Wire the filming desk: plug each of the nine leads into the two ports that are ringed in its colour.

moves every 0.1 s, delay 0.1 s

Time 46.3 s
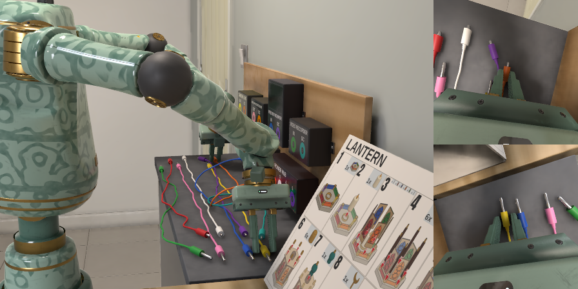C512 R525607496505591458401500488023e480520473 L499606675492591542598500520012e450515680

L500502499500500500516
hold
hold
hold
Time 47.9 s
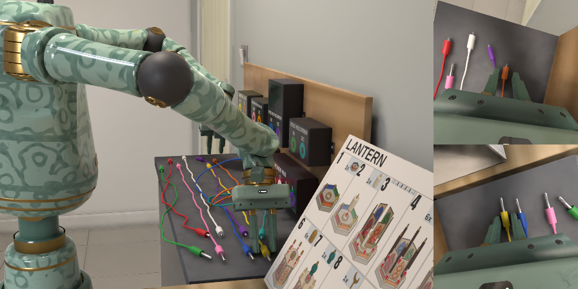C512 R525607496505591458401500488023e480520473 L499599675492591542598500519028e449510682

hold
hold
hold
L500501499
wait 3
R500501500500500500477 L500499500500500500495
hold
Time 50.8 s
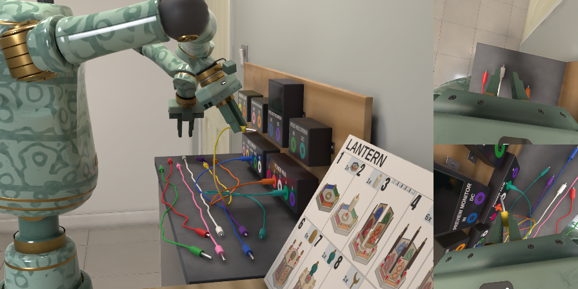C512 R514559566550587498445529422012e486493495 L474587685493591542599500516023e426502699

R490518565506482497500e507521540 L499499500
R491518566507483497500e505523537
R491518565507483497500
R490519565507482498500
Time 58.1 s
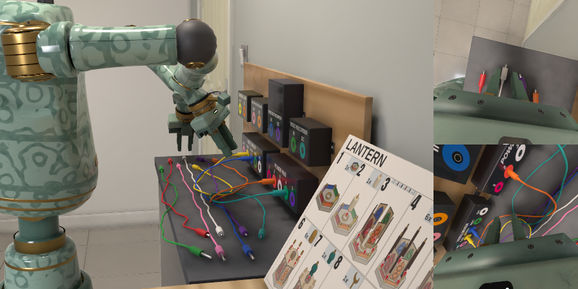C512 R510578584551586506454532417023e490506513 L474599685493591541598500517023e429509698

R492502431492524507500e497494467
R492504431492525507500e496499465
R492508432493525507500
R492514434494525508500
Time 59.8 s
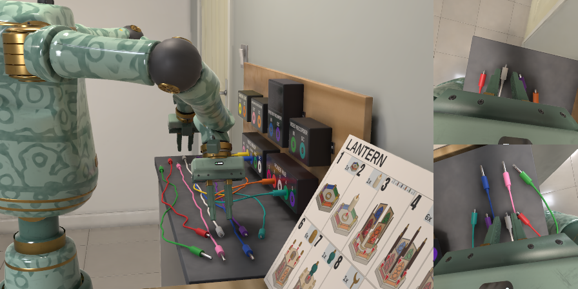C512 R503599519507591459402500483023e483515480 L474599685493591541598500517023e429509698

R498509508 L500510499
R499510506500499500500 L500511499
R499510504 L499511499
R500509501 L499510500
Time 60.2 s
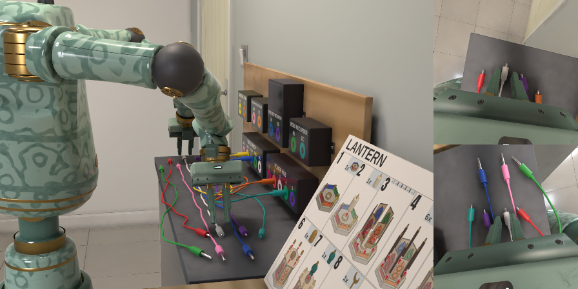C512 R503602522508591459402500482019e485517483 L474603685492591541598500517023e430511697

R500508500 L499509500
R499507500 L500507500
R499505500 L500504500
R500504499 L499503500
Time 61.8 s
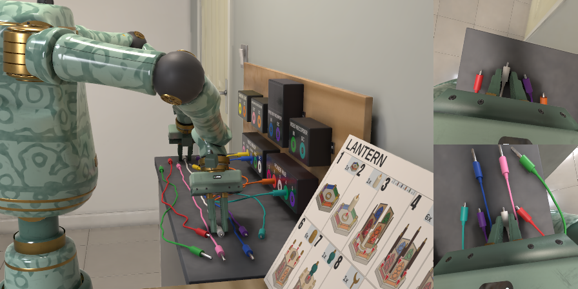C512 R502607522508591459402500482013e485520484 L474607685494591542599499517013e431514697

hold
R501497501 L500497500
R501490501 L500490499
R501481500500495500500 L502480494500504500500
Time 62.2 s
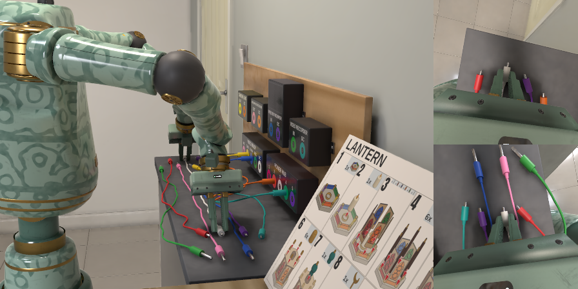C512 R503606522508591458402500482013e485520484 L474606685493591542599500517013e431513697

R500473501500489500500 L505472485500510500500
R500467501500483500500 L510468475500516500500
R501464502500478500500 L515467466500521500500
R502465504500476500500 L518471461500524500500
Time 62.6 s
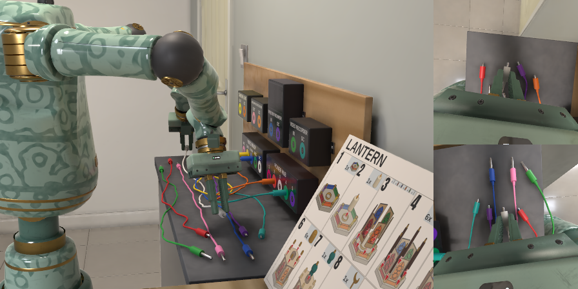C512 R503595523516591461407501464013e484512482 L477595677501591542600500499013e431507697

R502468506499476500500 L519478457500525501500
R504472510499475500500 L520486454500525501500
R507478515500475500500 L522492451500525500500
R509485520500475501500 L523496450499525499500
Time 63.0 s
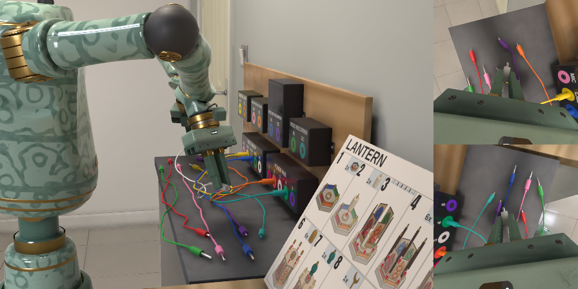C512 R504582526529590469426500433013e483501479 L485587659515591540593501464013e440501690

R511491526500475500500 L522498449499525500500
R513496530500476500500e505501512 L522499449499525500500
R514500531500476500500 L523500448500525500500
R513506530500475500500 L523500448500525500500
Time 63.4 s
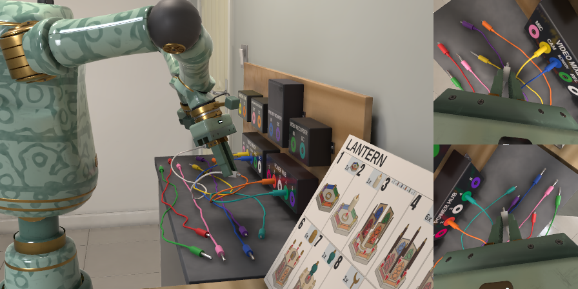C512 R509579537537591480454499411013e483498482 L495586637528591531574501433013e451500678

R513510529501475500500 L523500449499525499500
R512515528501475500500 L522501450499525499500
R511519527501475500500 L521502450499525500500
R510522523500477499500 L520506456499523500500
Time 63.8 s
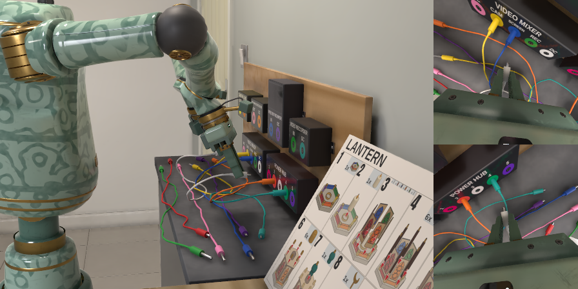C512 R515584550542591495489499401013e486501487 L504586616538591519545500411013e460501665

R510521518500480499500 L517513466499520500500
R509517513501485500500 L514515480499515499500
R509512508501491500500 L511513493500509499500
R508508503500496500500 L508509500500504500500
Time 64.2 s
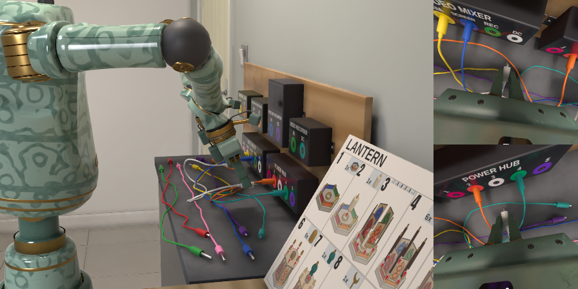C512 R519592557542591506515500401013e487506490 L511591603541591508520500402013e464505657

R504504501500498500500 L505504502
R501501500 L502501501
hold
hold
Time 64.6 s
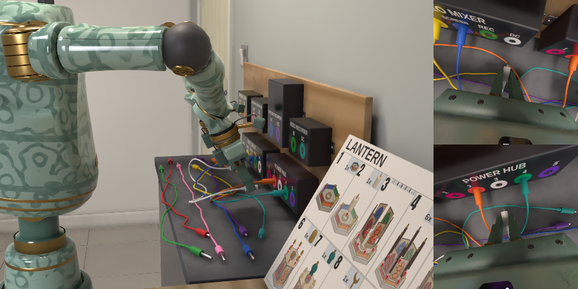C512 R521594557542591508518500402013e487508491 L513593603541591508518500402013e464507656

hold
hold
hold
L499499501
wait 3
R504499501 L503499501
R508499501 L507499502
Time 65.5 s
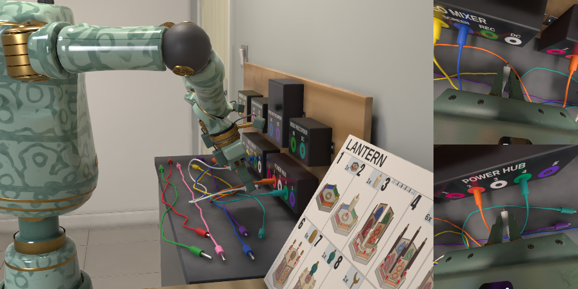C512 R521594557542591507518500402013e487508491 L513593604541591508518500402013e464507656

R511499502 L510499502
R512499503 L512499502
R513499502 L513499502500501500500
R512500502 L512500503
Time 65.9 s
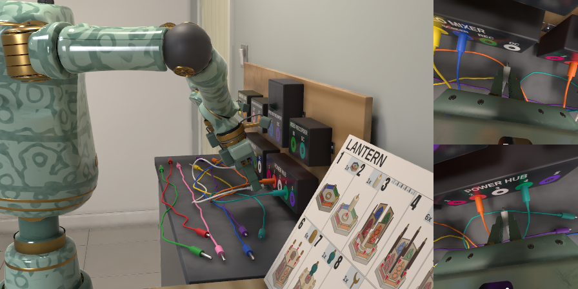C512 R525593558541591507518500402013e488508492 L517593604541591508518500402013e465507656

R511500502 L511500503
R511499502 L511499502
R511499502 L511499502500500499500
R511499501500500499500 L511499503
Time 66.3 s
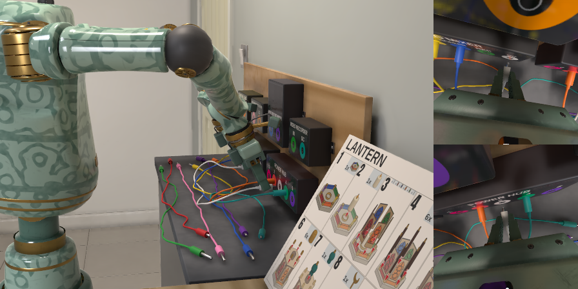C512 R531593559541591507518500402013e488509494 L522593605541591507517500402013e465508655

R511500502 L510500503500500499500
R511499502 L512499503500500498500
R513499501500500498500 L514498505501499497500
R514499501501500497500 L515498505
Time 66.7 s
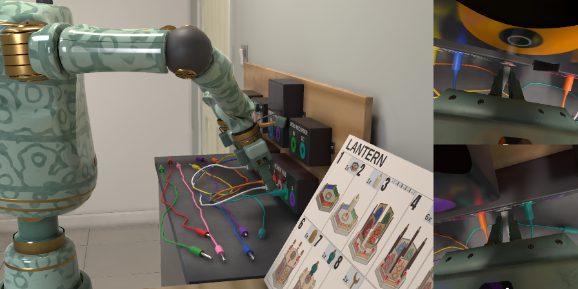C512 R534594560541591507518500402013e488510496 L525593606541591507517500401013e465510654

R511499501
L511498505
R511499501
R511499501500500497500
R510499501 L510498504
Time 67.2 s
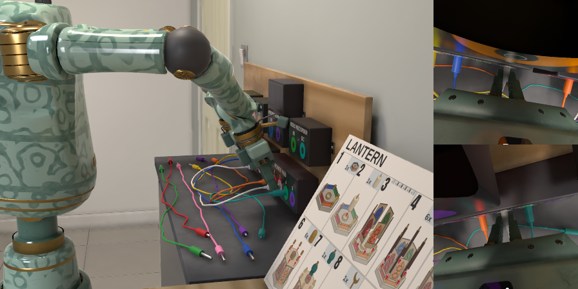C512 R535594560541591508519500402013e488510496 L526593606541591507517500402013e465510653

R505499500500500498500 L505499502500500498500
R500499500500500499500 L500499500500500499500
R499499500500500500500 L499499500
hold
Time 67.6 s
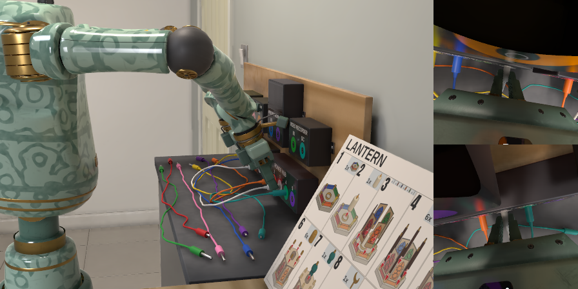C512 R535594560541591508519500402013e489510496 L526593606541591507517500402013e465510654

hold
R500500500500500500510 L500499500500500500510
hold
hold
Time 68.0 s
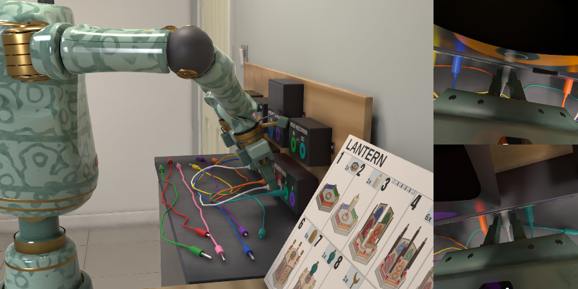C512 R535594560541591508519500402023e489510496 L526593606541591507517500402023e465510654

R499499500
R499498500 L498499500
R496493500 L495493499
R492486498500501500500 L492486500500499500500
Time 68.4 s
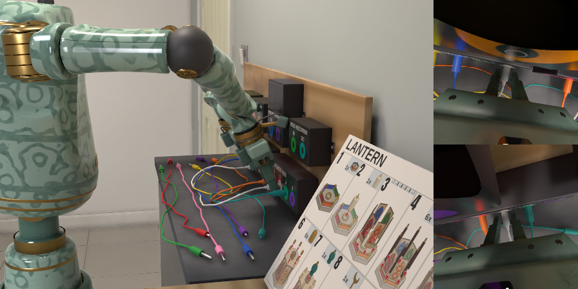C512 R535593560541591508519500402023e489510496 L526593606541591507517500401023e465509654

R488477493500505500500 L484480504500494500500
R484473488500509500500 L476479511500489500500
R484476482500516500500 L471486520500483500500
R486482477500522500500 L468495528500477500500
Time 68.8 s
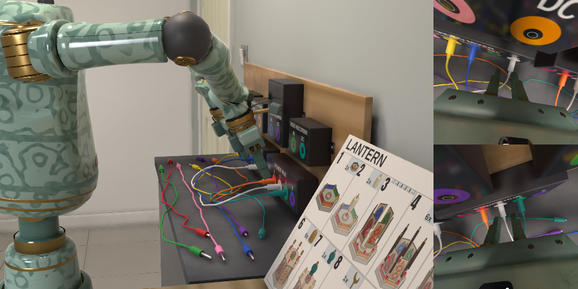C512 R529584556542591504509500400023e487504492 L519585609541591511528499404023e464503657

R489488474500525500500 L468501532501474500500
R489492472500526500500 L469503533501473501500
R489494472499526500500 L469502532500473501500e491501518
R489496472499526500500 L468502532500474500500
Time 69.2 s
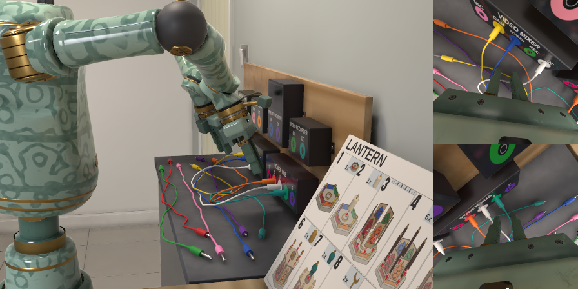C512 R524579545541591489474501404023e486499488 L506585622534591525560500420023e460500664

R489499473500525500500 L468502533501474500500
R489502473500525500500 L469501533501474500500
R490505474500525501500 L470500532500474501500
R491508477500525501500 L469501532500473501500
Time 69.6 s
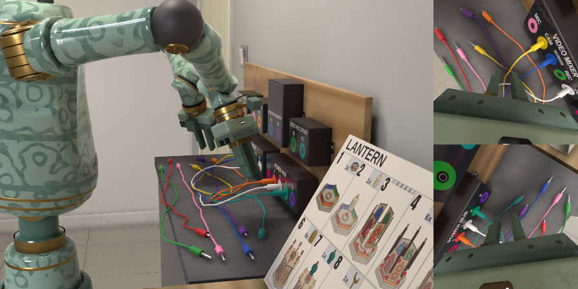C512 R520579533534591475440501420023e484498484 L493586635523591536585499448023e456500672

R492514481499525500500 L469504532501473500500
R493519483499526500500 L470506531501474500500
R494523486500525500500 L472511529500474501500
R495525488500524500500 L473515527500475501500
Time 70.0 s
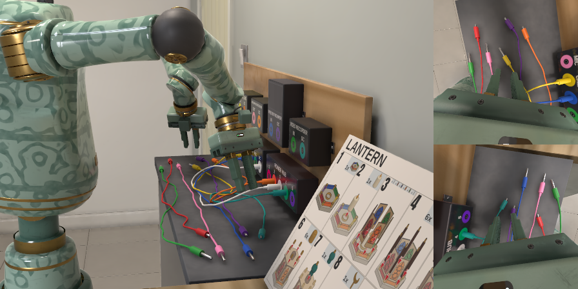C512 R517586526522591464415500447023e485502484 L480588649507591541599499484023e449502681

R496524491500521500500 L478518523501478500500
R497521493500518500500 L483518518501482500500
R498517495500512500500 L489516510500487500500
R498513497500507500500 L494513505500493500500
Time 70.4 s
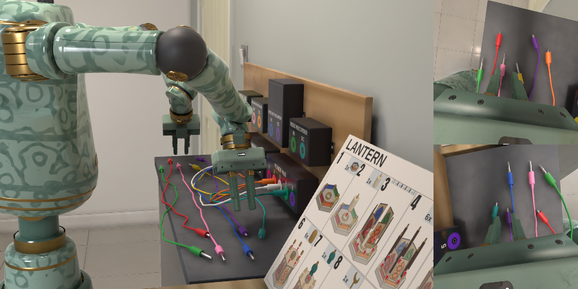C512 R516596522511591459403500474023e486510485 L472596657494591542599500514023e444507687

R499508499500503500500 L498508501500497500500
L500503500
R500501500500500499500 L500501500
L500500500500500500500
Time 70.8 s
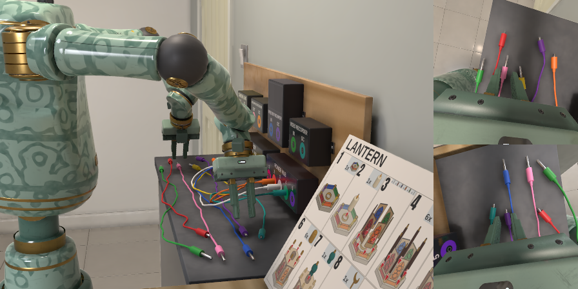C512 R516599522509591459402500478023e486513486 L471599658492591541598500519023e443510688

R499500500500500500500
hold
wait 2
R499502501500501500500 L499502500
R498505501500502500500 L499506500
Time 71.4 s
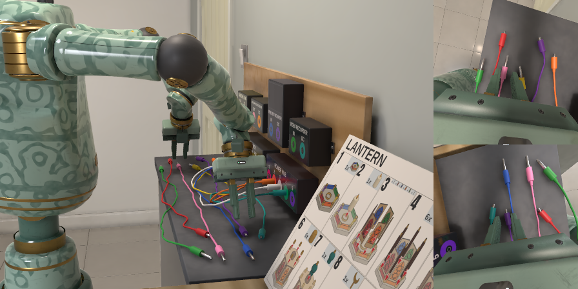C512 R516599522509591459402500478023e486513486 L471599658492591541598500519023e443510688

R498508502500503500500 L499509500
R499510501 L499510500
R499510501500501500500 L499510500
R499509500 L499510500
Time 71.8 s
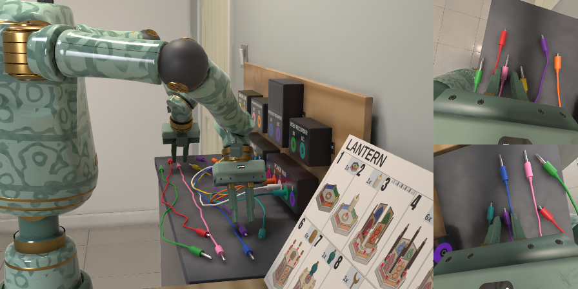C512 R515602522508591458402500482023e486515488 L471602658492591541598500519023e444512687

R500508500 L499508500
R500507500 L499506500
R499505500 L500505500
R499504500 L500504500
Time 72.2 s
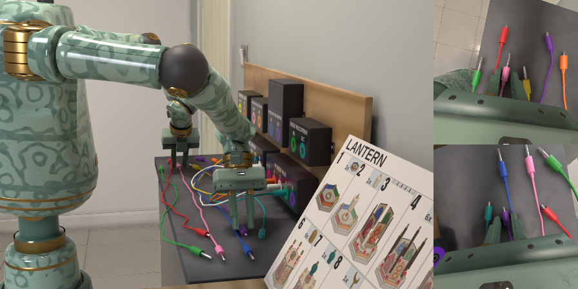C512 R515606522508591458402500482023e486518489 L471606658492591541598500519023e444515687

hold
hold
hold
hold
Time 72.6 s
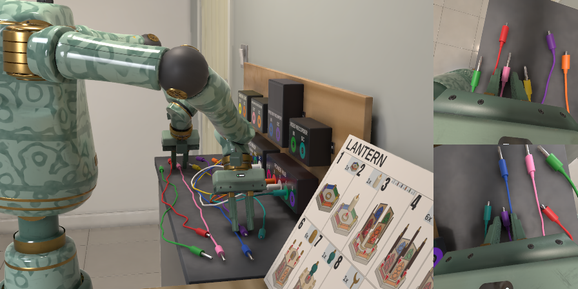C512 R515606522508591458402500482023e486518489 L471607658492591541598500519023e445516686

L500501500
L500502500
hold
hold
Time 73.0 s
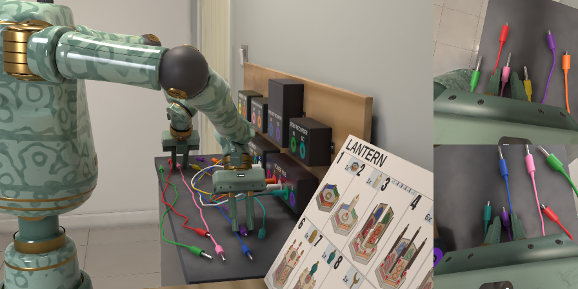C512 R515606522508591458402500482023e486518489 L471607658492591541598500519023e445516686

hold
hold
R500502500500500500477 L500501500500500500477
hold
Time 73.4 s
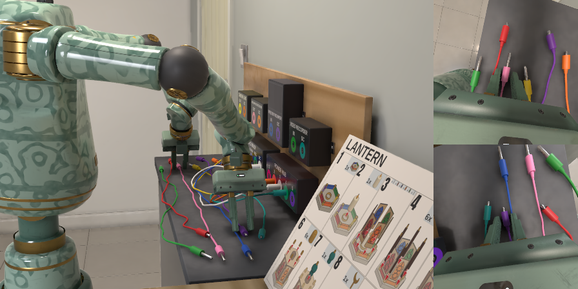C512 R515606522508591458402500482023e486518489 L471607658492591541598500519023e445516686

hold
hold
R501499500 L499498499
R501492500501499499500 L499491499
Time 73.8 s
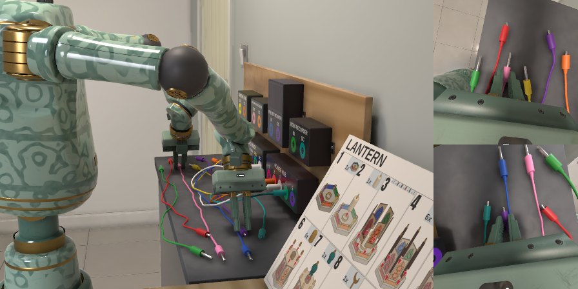C512 R515606522507590458402499482013e486518489 L471607658492591542598500519013e445516686

R500486500501495499500 L500483500500504500500
R499482500500489500500 L500477500500511500500
R499482500499484500500 L501476499500517500500
R500483500499479500500 L503476499500521500500
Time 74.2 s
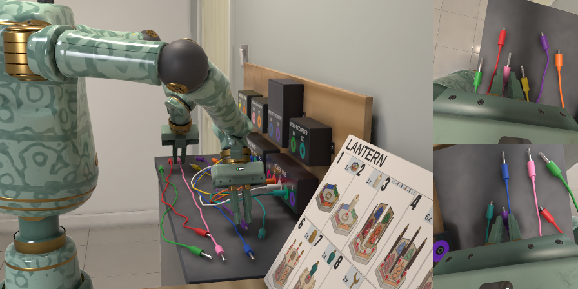C512 R515602522511591460403500474012e486514487 L471601658495591542599500512013e443511688

R500484501500476501500e496487488 L506479499500524501500
R501485501500475501500e495488487 L509482498500525501500
R501486502500476500500e494488486 L513486496501525500500
R502487504500476500500 L516489495500525500500
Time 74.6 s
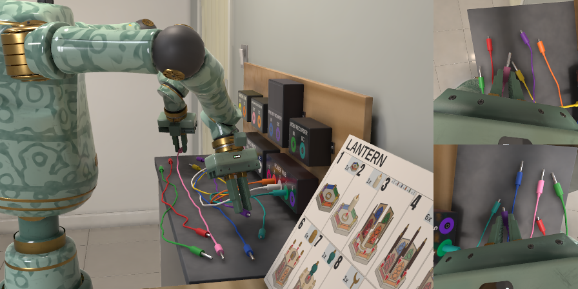C512 R515595523523591465417500444012e484508482 L474592658509591541598500478013e441503689

R503488505500476500500 L519491495500525500500
R505489506500475500500 L520493495500524500500
R506491508500475500500 L522495495500524500500
R506492509500475500500 L523497494500525500500
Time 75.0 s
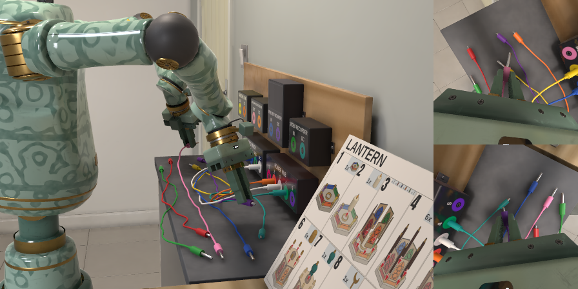C512 R517590525534591475442500418012e482504477 L481588656523591536583500445013e440499689

R506494510500476500500 L523497494499525500500
R506497509500476500500 L523498494499525500500
R507500509501476500500 L523500494499525499500e494506506
R507504509501475500500 L522502494500525499500e494511507
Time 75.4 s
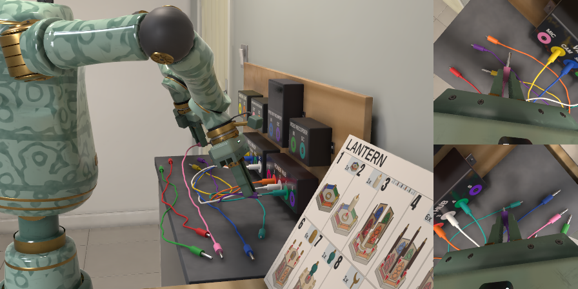C512 R520588529541591489475499403012e480502474 L491587653534591525558501419013e439497690

R507507508500477500500 L520505496500523500500e496512505
R506508507500480500500 L518508497500520500500
R507508505500485500500 L515510498500515500500
R508509503500491499500 L511510500500510500500
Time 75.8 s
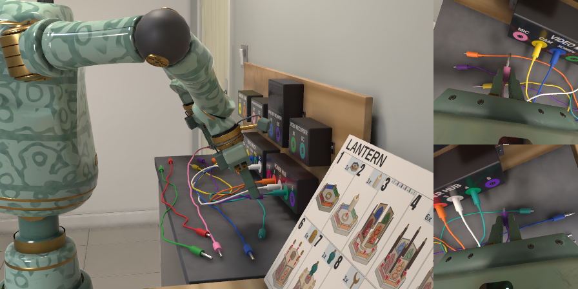C512 R523590532542591503508500400012e479503472 L500590651540591512528501404013e438502692

R507507502500495500500 L509507501500505499500
R505504501 L505505500
L502502500500501500500e500506501
R500500500
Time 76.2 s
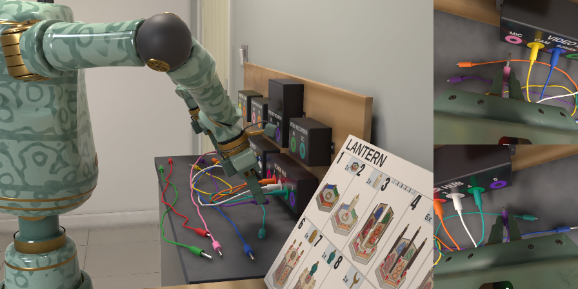C512 R526593533541591507518500402012e480505473 L504593651542590509519501402013e439504691

hold
hold
hold
R503498501500499500500 L503499501
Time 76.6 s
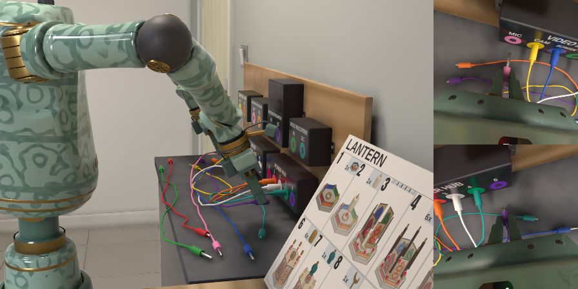C512 R526593533541591507517500402012e480505472 L504593651542591508518501402013e439505691

R508496502 L508499502
R511496502 L512499502
R513498502 L513499502
R513499502 L513499502
